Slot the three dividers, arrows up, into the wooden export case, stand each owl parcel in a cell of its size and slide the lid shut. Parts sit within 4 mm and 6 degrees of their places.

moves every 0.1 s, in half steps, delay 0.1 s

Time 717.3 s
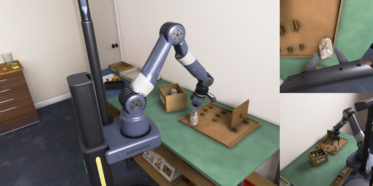C525 R564670532479597513447500415057e532545506

R498508501
R499504498
hold
hold
R499482498
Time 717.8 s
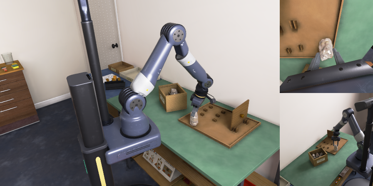C525 R564671532479597513447500415043e533545506

R499458498
R497430499
R496408501
R492402512500502500500
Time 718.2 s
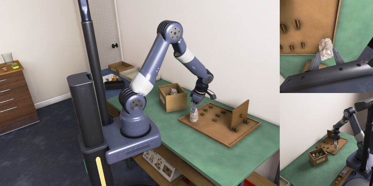C525 R564659532479597513447500415043e524538502

R487404527
R479416547
R469434565503500501500
R462454581
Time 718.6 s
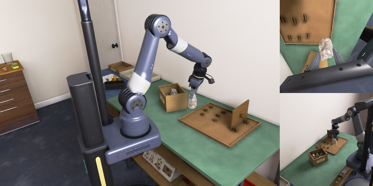C525 R560640540479597513447500415043e512532501

R457474589
R456490592502502499500
R456498596
R456500596503502501500
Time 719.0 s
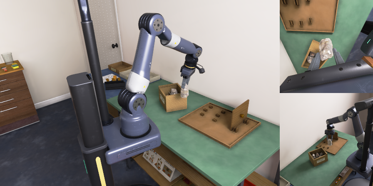C525 R551634560480597514446501416043e508532508

R457502594
R457502594
R455502594
R455502594
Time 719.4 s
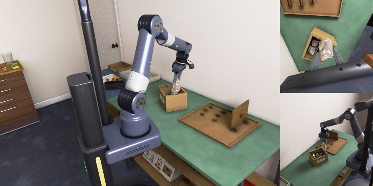C525 R541634582479597514446501416043e507536518

R457504594
R458508587503502501500
R462512581
R472514560
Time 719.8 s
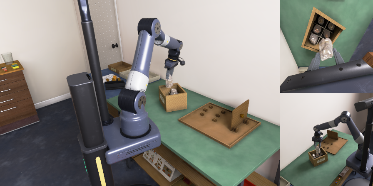C525 R532636602479597515445501416043e506542530

R482516537
R492510514
R498502501502500499500
hold
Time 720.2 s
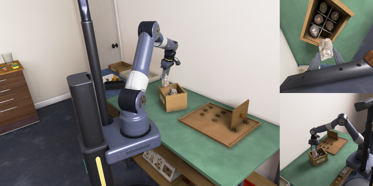C525 R528638610479597515445501417043e506544534

hold
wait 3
R500500496
hold
hold
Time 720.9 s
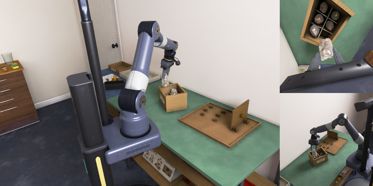C525 R529638609479597516445502416043e506544533

hold
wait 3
R501518497501500504500
R501536497502500506500
R501548497
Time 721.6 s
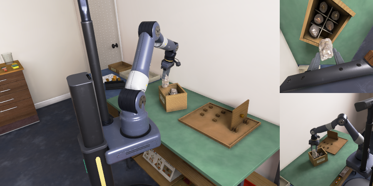C525 R529642609477596516445501416043e507545535

R499552498
R499556498
R499556498
R501554497
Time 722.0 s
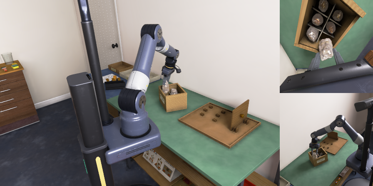C525 R529654610477596516445501417043e510550539

R500554496
R499550496
R499542498
R499536498
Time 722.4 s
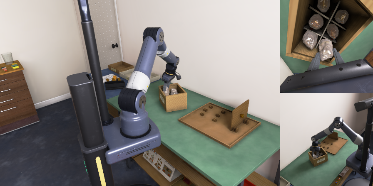C525 R529665609477596516445501417043e512554543

R499528498
R499518496
R499512498501500502510
R499506498501500502505
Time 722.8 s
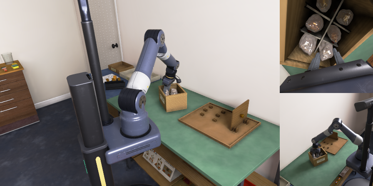C525 R529669609476596517445501417047e513557545

hold
hold
hold
R499498498
R499496498
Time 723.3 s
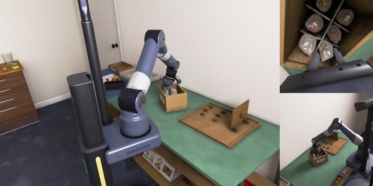C525 R529669609476596517445501417048e513557545

hold
hold
hold
R499480496
R499456496
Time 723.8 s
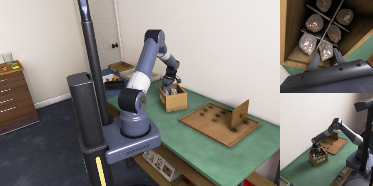C525 R529669609476596516445501417048e513556544

R501432497502500499500
R504416494502500499497
R516410481509502501500
R534420466515502501500
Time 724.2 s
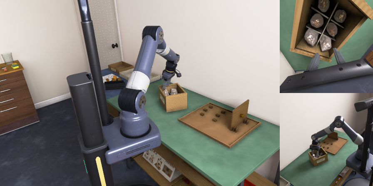C525 R529653609477595518445502417045e510547536

R554444445515502501500
R565470434513502501500
R569486429511502502500
R571494428511502502500
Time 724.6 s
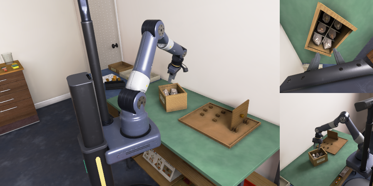C525 R542642597476592530443512419045e513541523

R573498427511502500500
R574500425511502500500
R570502426511500502500
R570502426511500502500
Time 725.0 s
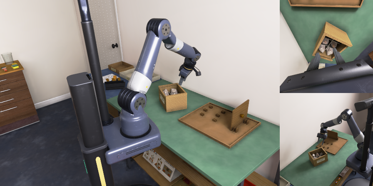C525 R558641581476589538442518421045e520540514

R573502427511502500500
R571500428511502500500
R569500429511502500500
R574500425511502500500
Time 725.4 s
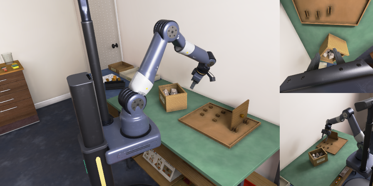C525 R574641565475585546441525423045e529542506

R570500426511502500500
R570502426511502502500
R570502426511502502500
R569500429511502500500
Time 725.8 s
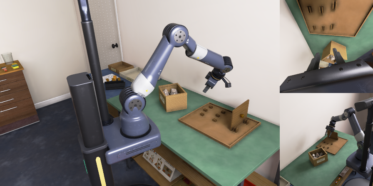C525 R590641549475580554439531427045e539548498

R571500428511502500500
R571500428511502500500
R570500430513502499500
R571500428513502501500
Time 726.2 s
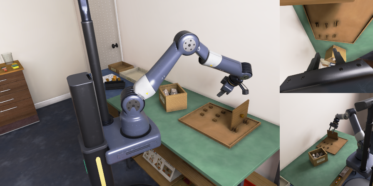C525 R606640533476575561438537430045e549557489

R570500426511502502500
R569502429511502500500
R570506430513504499500
R567516434513504501500
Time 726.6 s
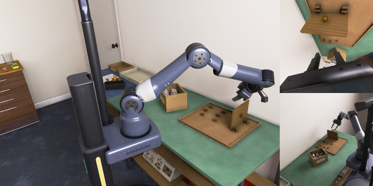C525 R622640518476569569437543435045e559572479

R552544446515502501500
R534572466515502501500
R518586485513502501500
R506586498511502500500
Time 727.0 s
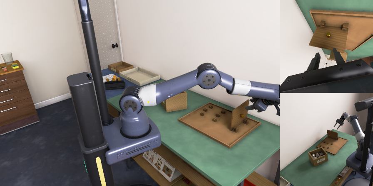C525 R633651507476560576435549441045e567595472

R499566503508502499500
R496546501506502500500
R498522501
hold
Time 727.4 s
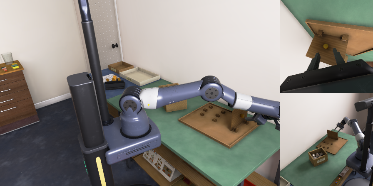C525 R633664507477556580434552445045e568603471

hold
hold
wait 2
R497500503
hold
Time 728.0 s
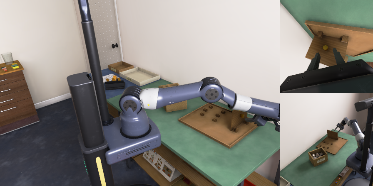C525 R633664507477556580434552445045e568602471

hold
hold
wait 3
R493510516500500500495
R491520531
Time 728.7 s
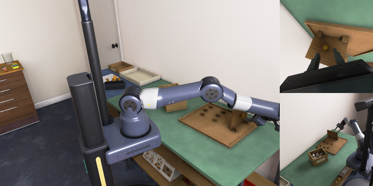C525 R633665508477556580434552445045e568602472

R490526540
R490526540
R488524537
R490520530500500500460
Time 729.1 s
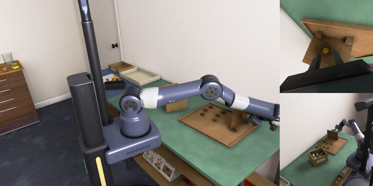C525 R631670517477556580434552445040e569601476

R494512517
R497506508
R498502501
hold
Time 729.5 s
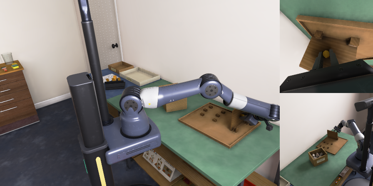C525 R630672520477556580434552445022e569601477

hold
R497480499
R497460499499498498500
R497456499500492494500
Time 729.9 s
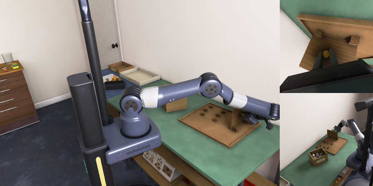C525 R630668520477556579435552444022e568598478

R493464498501486491500
R490458497502478489500
R486454497501472487500
R482454498502470484500
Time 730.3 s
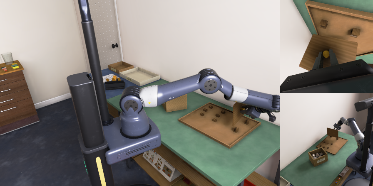C525 R629659520470558576449557436022e568595479

R477454500504470483500
R473458502505470485500
R472462504507470484500
R470464505508470486500
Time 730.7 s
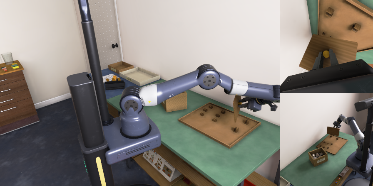C525 R624649520460560570472565429022e566589481

R466466507508470486500
R464470507508470486500
R462472508508472488500
R463476510509474490500
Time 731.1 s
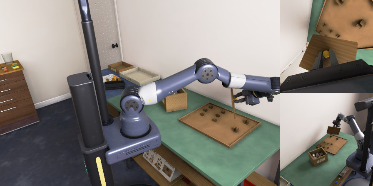C525 R616642522451560564496571430022e564582483

R469482508507478491500
R482492503
hold
R497500499500500500500
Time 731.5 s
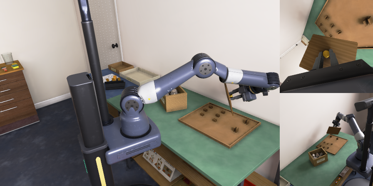C525 R612640523448560561505573432022e562579485

hold
R496498501502498499500
R482494505505490496500
R467486508508480493500
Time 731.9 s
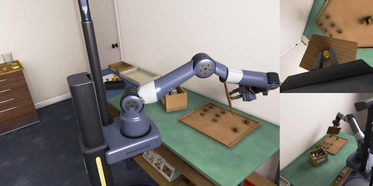C525 R611639523447560560509574434022e562577485

R454480513511472489500
R446480516512468487500
R443480520515468488500
R440482521515466488500
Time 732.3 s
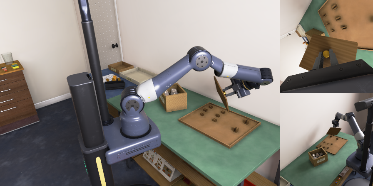C525 R600635527439560553530578445022e557569489

R438484524515466488500
R437486524517468489500
R437488524517468489500
R435490525517468489500
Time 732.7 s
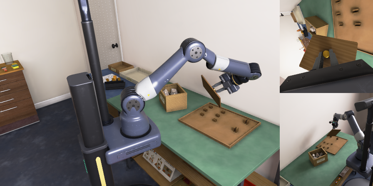C525 R586632532433560544549580466022e551560494

R433492528517468489500
R434492530519468488500
R434494530518468491500
R430496531518468491500
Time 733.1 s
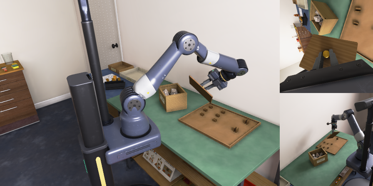C525 R572630539428560535561579490022e543553500

R430498531520468490500
R431498533520468490500
R434500534520468490500
R432502535521468492500
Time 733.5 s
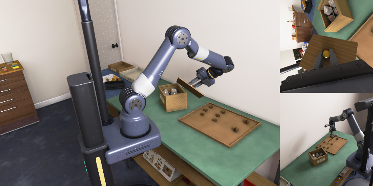C525 R556630547425561526566573518022e536547505

R432502535519468493500
R432502535519468493500
R436504533521468492500
R438506533521470492500
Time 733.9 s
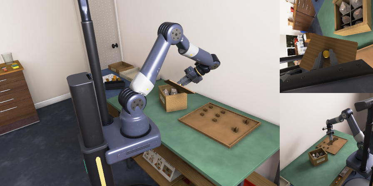C525 R542631555423562516562565545022e528544511

R438508534519470493500
R439508536519468493500
R441508536519468493500
R441510536519468493500
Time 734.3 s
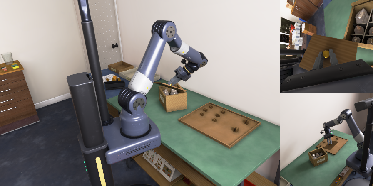C525 R528632563424565507552553567022e522542517

R443510535519466495500
R446512533519466495500
R450514532518468495500
R451514534518468495500
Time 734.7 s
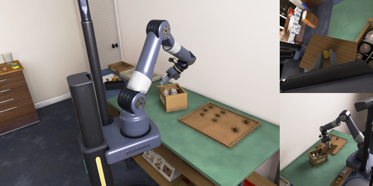C525 R516635571427568497534540585022e516542524

R455516532518466495500
R458516529518466497500
R462518530516466498500
R464518529516466498500
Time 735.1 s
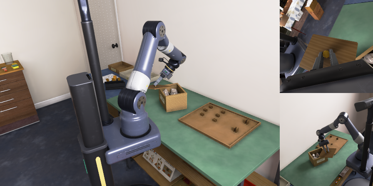C525 R507638578430571487511528595022e511544531

R466520528516466498500
R471522524515464499500
R474522523513464499500
R477524519513466499500
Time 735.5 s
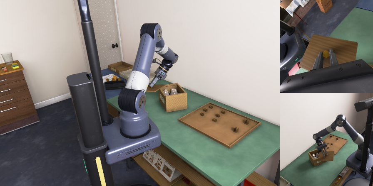C525 R500643584436573477484517597022e508548539

R483526517513466499500
R487528516513464501500
R492530514510464503500
R497530510510464503500
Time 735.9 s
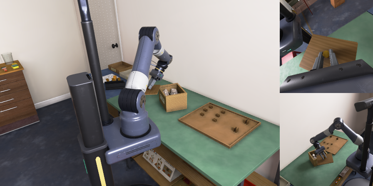C525 R497649588443575467458508590022e505554546

R501532508508464505500
R504532505508464505500
R508528503506470504500
R508520499504478505500
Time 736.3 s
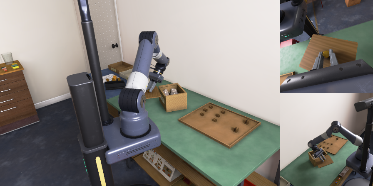C525 R498656590451576457436501577022e504561552

R513512499
R515506501500496500500
R510500498
hold
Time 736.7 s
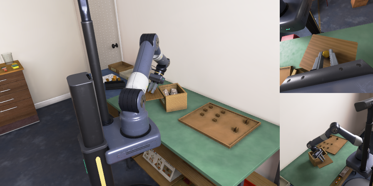C525 R501657590452575455432500573022e506563553

R499500498
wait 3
R500500496
hold
hold
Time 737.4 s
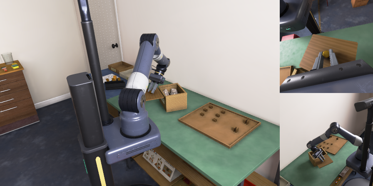C525 R501657590452575455432500573022e506563553

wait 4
R503500497
R507500497
R510500498503502501500
R510500498
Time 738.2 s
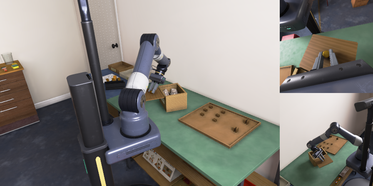C525 R502657590452575456432500573022e506563553

R510500498
R508500499
R508500499
R508500499
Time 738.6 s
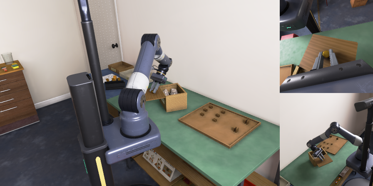C525 R504657590451575456432499574022e508563553

R508500499
R506500500
hold
hold
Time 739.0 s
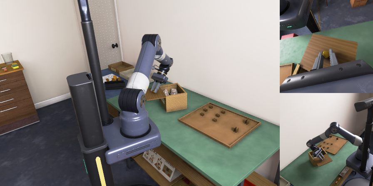C525 R505657591451575456432499574022e508564553

hold
R520500501
R538502505
R552502506
R555500504
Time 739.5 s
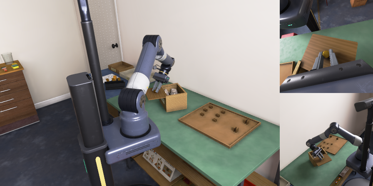C525 R511657592451575456432499573022e512567554

R558502506
R556502506
R559500508
R556500506
